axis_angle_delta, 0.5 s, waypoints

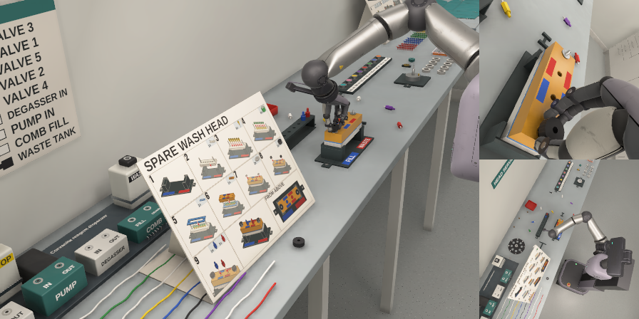R 477 -191 101, 0 0 -100, -26 -97 0, 18, tips 12 24 104, 20 53 105, 6 55 106, -8 36 47. Base. Camera -52 1092 711, 49 -74 -45, -85 -53 -5

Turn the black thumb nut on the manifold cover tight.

position: -0.1 0.0 -0.1; rotation: 0.00 0.00 -1.00 69.3; gripper: 0.3; thumb: 0.1 1.5 -0.5; index: -0.1 -0.7 -0.2; middle: -0.1 -0.9 -0.3; ring: 0.0 0.0 0.0
base: 0.0 0.0 0.0
